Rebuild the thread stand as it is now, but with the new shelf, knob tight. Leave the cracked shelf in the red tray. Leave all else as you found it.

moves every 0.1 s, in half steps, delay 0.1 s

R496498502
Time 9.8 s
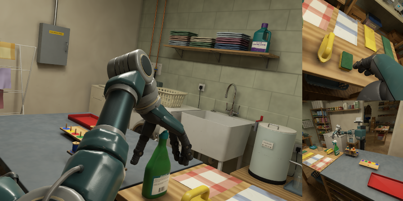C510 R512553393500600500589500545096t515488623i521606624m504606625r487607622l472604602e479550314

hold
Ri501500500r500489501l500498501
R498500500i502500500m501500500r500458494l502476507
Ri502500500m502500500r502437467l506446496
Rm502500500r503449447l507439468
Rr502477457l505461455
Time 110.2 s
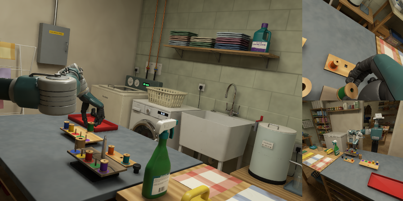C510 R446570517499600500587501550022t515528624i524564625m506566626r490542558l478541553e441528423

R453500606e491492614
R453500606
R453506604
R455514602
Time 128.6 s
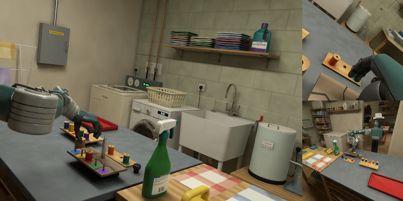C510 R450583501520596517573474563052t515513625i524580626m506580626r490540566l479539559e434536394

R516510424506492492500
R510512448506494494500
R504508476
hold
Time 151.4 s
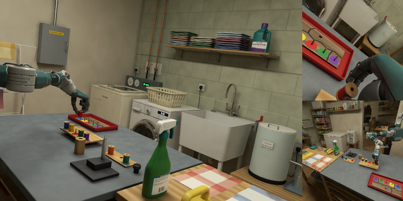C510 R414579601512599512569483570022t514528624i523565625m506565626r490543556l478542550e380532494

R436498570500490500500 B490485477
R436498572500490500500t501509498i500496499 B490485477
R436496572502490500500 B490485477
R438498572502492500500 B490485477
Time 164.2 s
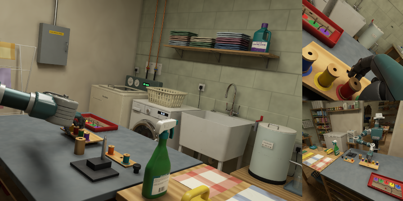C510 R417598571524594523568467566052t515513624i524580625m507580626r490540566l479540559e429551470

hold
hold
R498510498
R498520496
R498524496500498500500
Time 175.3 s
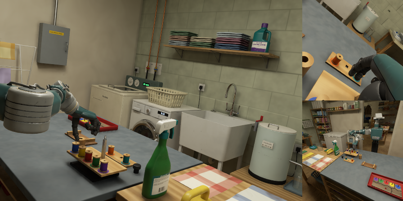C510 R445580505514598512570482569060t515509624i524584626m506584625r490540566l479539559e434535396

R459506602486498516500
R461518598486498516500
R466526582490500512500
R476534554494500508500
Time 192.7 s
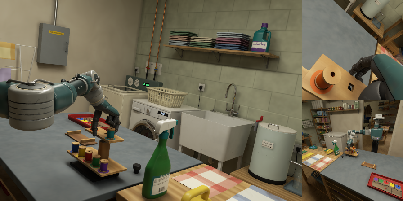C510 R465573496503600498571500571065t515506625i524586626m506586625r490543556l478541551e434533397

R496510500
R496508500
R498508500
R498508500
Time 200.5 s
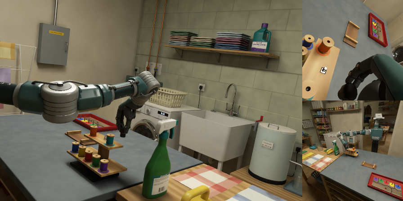C510 R482567499500600500440500580026t515525625i524564626m506565625r490543556l478542551e441534427

R452498496498408502500
R454500496498414500500
R460500498496426500500e492452544
R466498498496438500500e488416534
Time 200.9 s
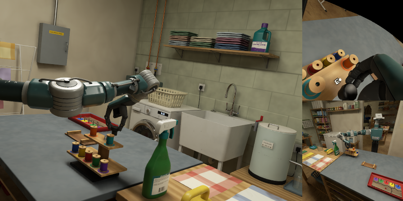C510 R473566498500600501404500529026t515525625i524564626m506565625r490543556l478542551e441532440

R472496496498446500500e486418532
R474496494500450500500e486436528
R478500494498460502500e488464526
Re492484518
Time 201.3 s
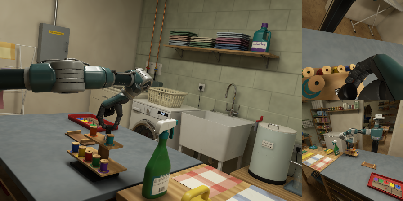C510 R468566498501600500401501489026t515525625i524564626m506565625r490543556l478542551e438517444

hold
R496500498500500500500
hold
hold
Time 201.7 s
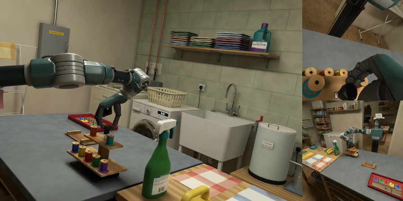C510 R467566498500600499402500480026t515525625i524564626m506565625r490543556l478542551e438515446

hold
R496502500
R494508498
R494510498
R496510498
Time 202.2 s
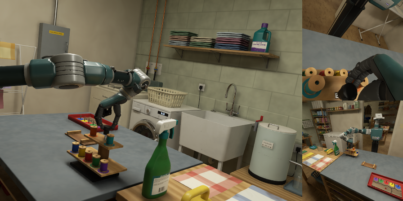C510 R466567498500600500402500480026t515525625i524564626m506565625r490543556l478542551e438515446

R496510500
R496512500
R496512498
R496510498
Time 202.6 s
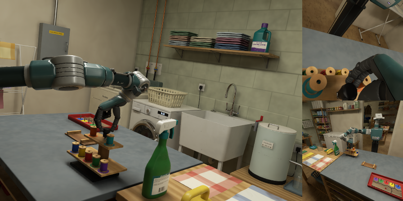C510 R466569497500600499402500480026t515525625i524564626m506565625r490543556l478542551e438516445

R496506500
R496498500
hold
hold
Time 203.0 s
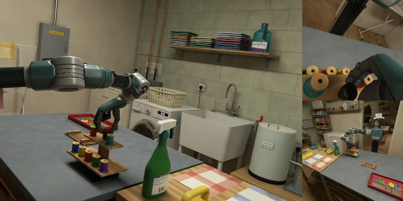C510 R466570497500600500402500480026t515525625i524565626m506566625r490543556l478542551e438517445

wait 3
R496498500500508500500
R496500500502546498500
R496500500502586498500e508502422
R496500500502612500500
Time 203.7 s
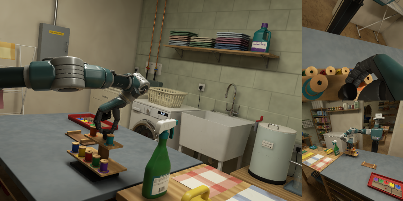C510 R466570497500600499400500491026t515525625i524565626m506566625r490543556l478542551e439517442

R496500500500618500500
R498500500502618500500t503514497
R498500500502618500500
R498502500502616500500
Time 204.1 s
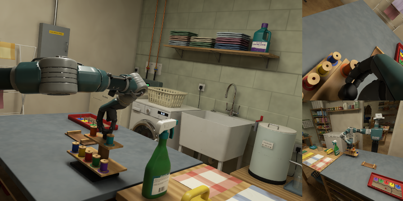C510 R466570497501600499417501556025t514525624i524564626m506566625r490543556l478542551e439517419

R496502500502612500500e474498408
R496502500502602500500
R496502500502592500500
R496502500500584500500
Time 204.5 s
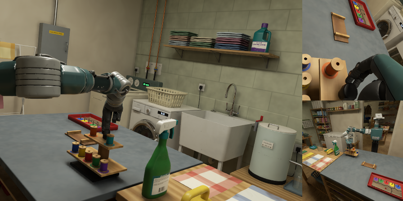C510 R466570497500600500482500598025t514525624i524564626m506566625r490543556l478542551e434517401

R494502498500582500500
R494502498498582500500e498508492
R496502498498584500500e506520504
R496502498498590500500t505513497i498492498m500492497e514528520
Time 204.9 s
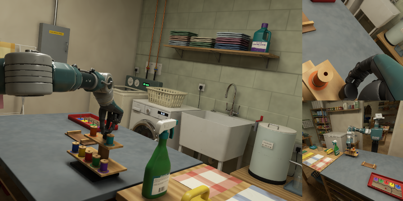C510 R467570497500600501546500589025t513526624i524565626m506567626r490543556l478542551e432516396

R496502498498596498500
R496502498498604498500
R496502498498612500500
R496502498498616500500
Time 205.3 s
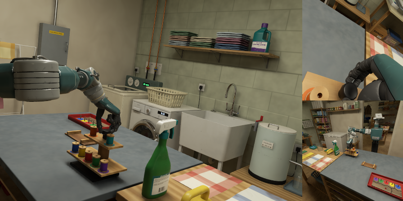C510 R467570497500600501590500543025t515526624i524566626m506567625r490543556l478542551e435518403

R496502500496618500500e515464612
R496502498496618500500
R498502498496620500500e505482612
R498502498498618502500e499486602
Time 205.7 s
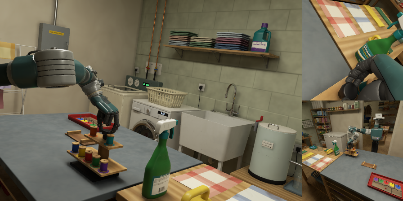C510 R467570497500600502593500464025t516526624i524566626m506566625r490543556l478542551e438511423

R496502500498616502500e491480598
R496500500496582500500
R496500500496538500500
hold
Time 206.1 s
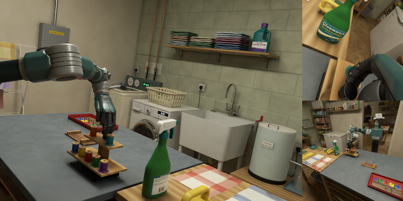C510 R467571497501600501545500411025t516526624i524565626m506566625r490543556l478542551e437508440

hold
R496500500500496500500t501508498i499495498m500496498
R496498500500486500500t500501500i500499500m500499500e498490496
R496494500500450500500t500499500i500501500m500501500
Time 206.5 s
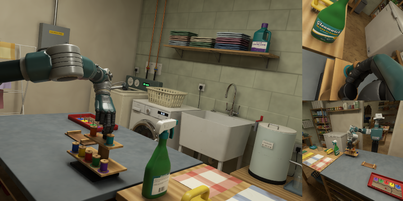C510 R467571497500600500542500409026t516525624i524565626m506566625r490543556l478542551e437508441

R496488500500412500500t499499500i500501500m500502500
R496490500500390500500t499498500i500502500m500502500
R498494500500384500500t499497500i500502500m500502500e497502402
R496498500500384500500t500495500i500507500m500505500r500498502l500499502
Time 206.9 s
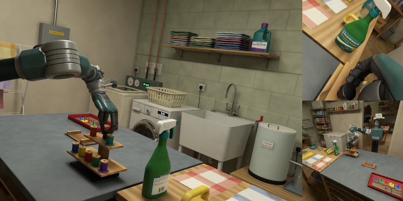C510 R467569497500600500575500434029t516524625i524568626m506568625r490543556l478542551e437506430

R496498500500384498500t499497500r500499504l500499503
R496500500502384498500t499499500i500503499r500498507l501498506e487538392
R496500500502384500500l501499504
R496498500500392500500r500500504
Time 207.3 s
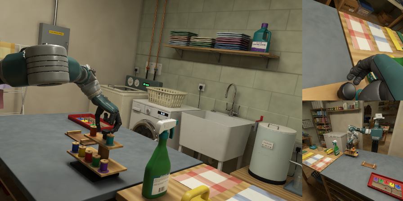C510 R467569497500600500600500509039t516520625i524574626m506573625r490542559l478541553e435511409

R498498500500400500500r500500502l500500502
R500498500502406500500r500500502
R500500500502410500500r500500502e494520476
R500498500502412500500r500500502l501500501
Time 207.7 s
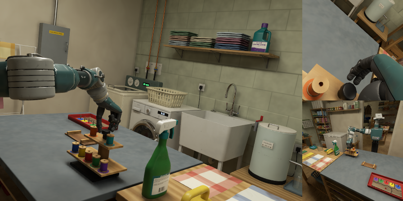C510 R466569497500600499561501579038t515520625i524573625m506573625r490541564l478540558e433518397

R498498500500412500500l501500501e510522514
R498498498500410500500r500499501e516540524
R498500498500404500500l500499501
R498500498500394500500
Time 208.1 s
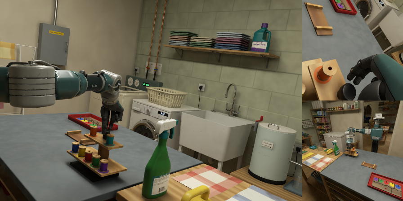C510 R467569497500600500504500600038t515520625i524573625m506573625r490541566l479540559e434523398

R498498502500386498500
R496498502500382498500
R496498500500382500500
R496498500500382500500e513494626
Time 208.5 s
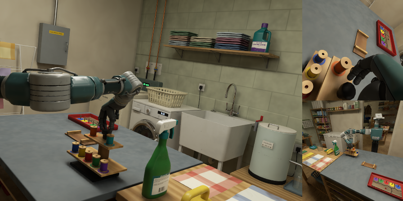C510 R467569497500600500442500582038t515520625i524573625m506573625r490540566l478539560e439525414

R498500500498392500500
R498502500498408498500e497490600
R496508498498424498500
R496508496498434498500e490474564
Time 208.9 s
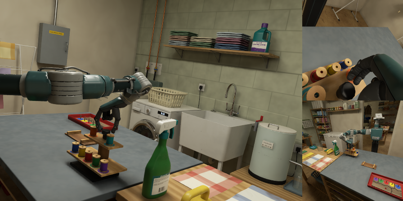C510 R467570498499600501402499518038t515520625i524573625m506573625r490540566l478539560e440524436

R498504498498458498500e490474544
hold
hold
hold
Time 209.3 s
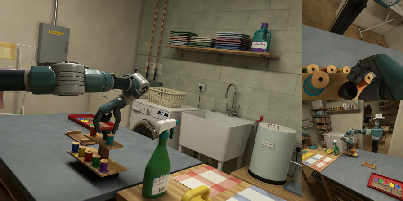C510 R467571498500600501402500480038t515520625i524573625m506573625r490540566l478539560e439521444

hold
R494500498498502500500t500506500i500495500m500494500
R494500498498512500500t500511500i500489500m500489500
R494500498500550500500t500504499i500499500m500498499
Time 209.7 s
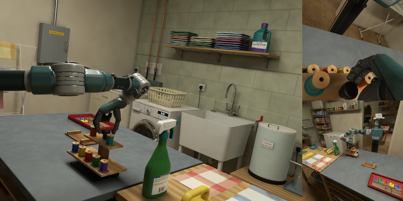C510 R467571497500600500402500481036t515521625i524572625m506572625r490540566l478539560e439521444

R496500498500590498500t501508498i499498499m500498498r500501498l501501498e508502422
R496500496500612498500t501513497i499497499m500496498r500500497
R496498498502616500500i499495499r500500497l501501497e497500384
R494498500502618500500i499495499m500493498r500500497
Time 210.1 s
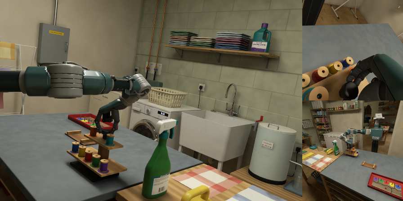C510 R467571497501600499402501521028t514526624i524569625m506569625r490540565l479539558e440521431

R494498500502618500500t503512497i499494499m500492498r500500497l500500498e481496386
R494500500502616500500r500500497l500500498
R496500500502612498500r500500497l500500498
R496500500502604498500
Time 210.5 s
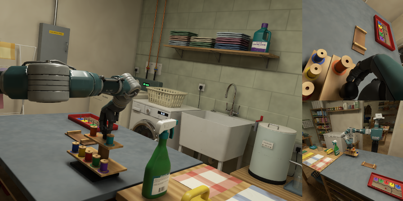C510 R467571497500600499457501590026t513527624i524568625m506568625r490540561l479540555e437520408

R494500502502594498500r500501497l500501498e480492450
R494500502502588500500
R494500500500586500500
R496500500500586500500r500501498l500501498e498504496
